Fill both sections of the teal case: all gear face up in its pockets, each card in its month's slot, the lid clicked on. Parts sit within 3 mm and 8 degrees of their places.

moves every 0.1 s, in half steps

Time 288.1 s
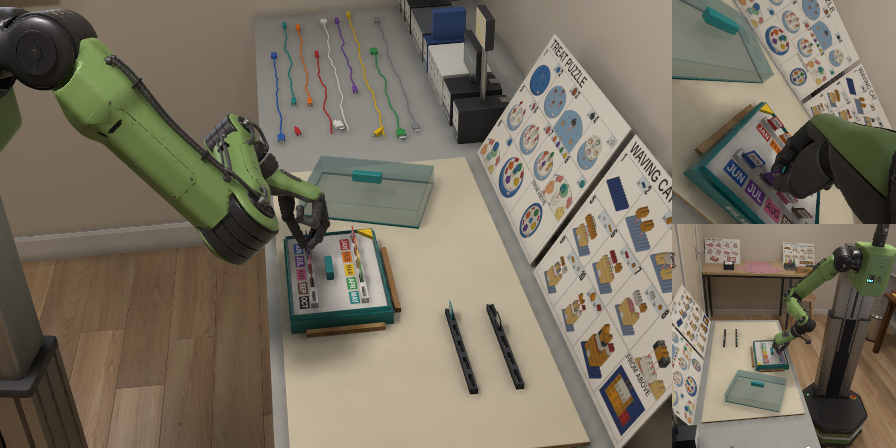C533 R475721576508593465599497514000t515540625i524553625m506553626r490542556e455671515

R500514500501500503500
R500510500
hold
hold
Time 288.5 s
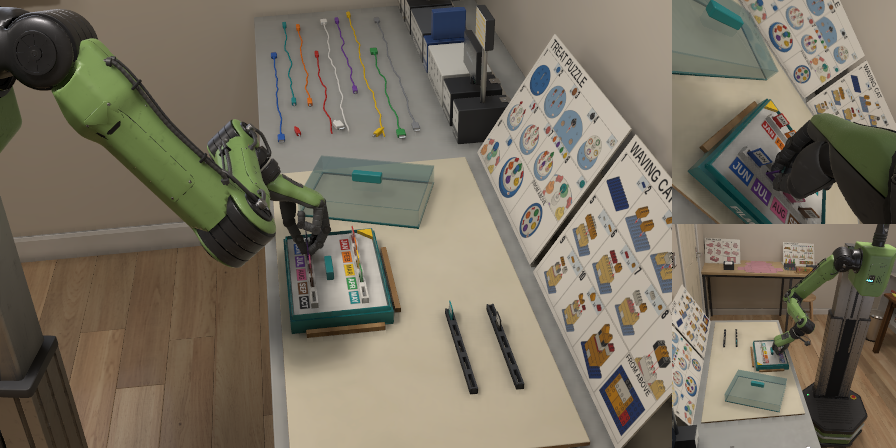C533 R475723576507594465599498514000t515540625i524553625m506553625r490542556e455672515

hold
hold
Rt501508497i499497499m500496498r500501500
Rt500503499i500499500m500499499
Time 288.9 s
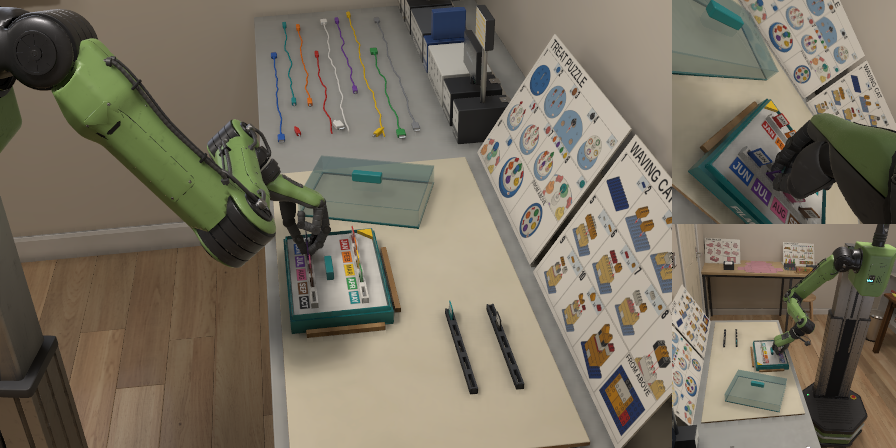C533 R475723576507594465599498514000t515540625i524553625m506553625r490543556e455672515

Rt500499500i500501500m500501500r500499500
Rt500498500i500502500m500502500r500499500
Rt500497500i500503500m500503500
R500502500t500496500i500504500m500504500
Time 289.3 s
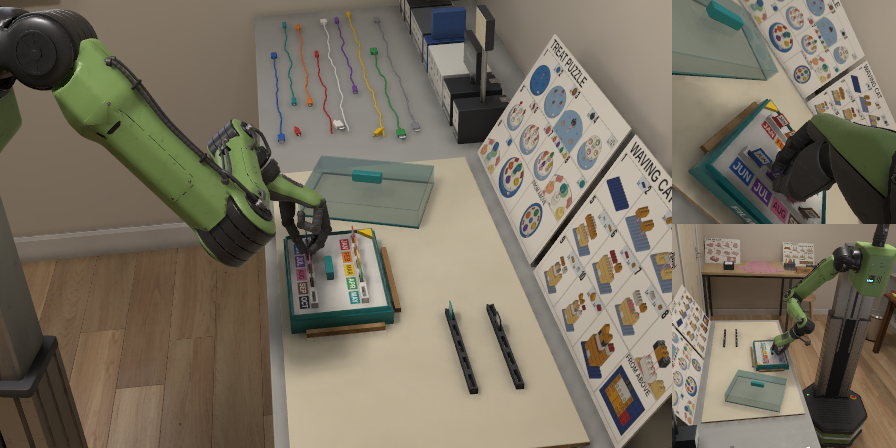C533 R475723576507594465599498515003t515538625i524556625m506555626r490542556e455672515

Rt500493500i500506500m500507500r500499504
Rt500495500r500498506
Ri499503500r500499507
Rr500500506
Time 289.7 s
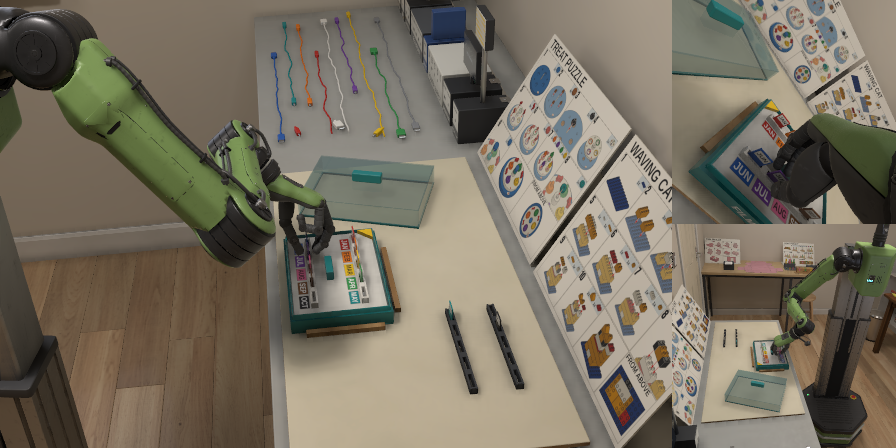C533 R475724576507594465599498515015t515532625i524561625m506561626r490540561e454672515

Rr500500504
hold
hold
R500494500
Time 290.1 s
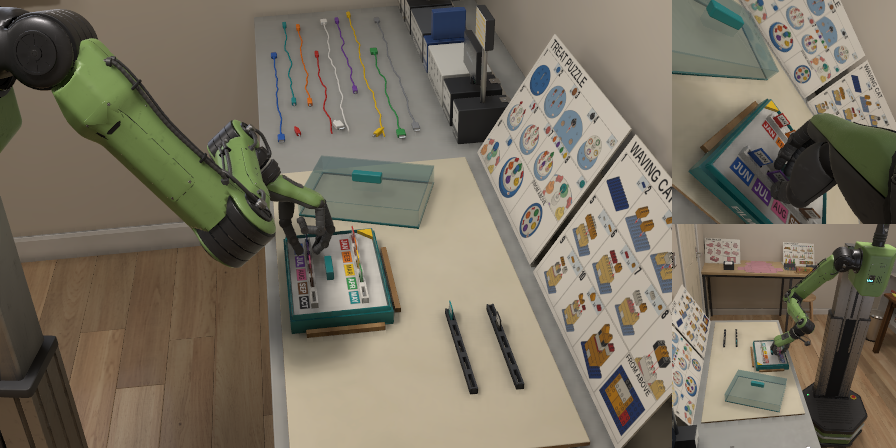C533 R475724576507594465599498514015t515532625i523562625m506562626r490540566e454672515

R500482500e500482500
R500468500e500466500
R500462500e498460499
R498468499e500468500
